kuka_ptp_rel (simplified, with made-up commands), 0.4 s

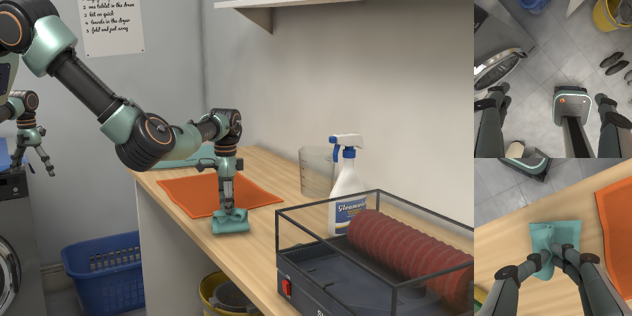R joints 10 38 80 38 -92 -32, 456 -491 865, 0 0 -100, 90 44 0, 2, tips 0 -15 146, 12 4 147, -12 4 147. L joints 24 0 79 0 -104 90, 544 237 889, 0 0 -100, 0 -100 0, 126, tips 0 75 145, 12 -74 147, -12 -74 147. Torso joints 810. Camera -739 -962 1352, 91 33 -26, 34 -94 -3

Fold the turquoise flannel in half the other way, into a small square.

R: PTP_REL {A1 3.10, A2 -3.50, A3 -4.75, A4 -3.65, A5 1.18, A6 -2.07}
R: GRIP(0.0)
L: PTP_REL {A1 -0.11, A2 0.01, A3 0.22, A4 0.01, A5 -0.07, A6 0.01}
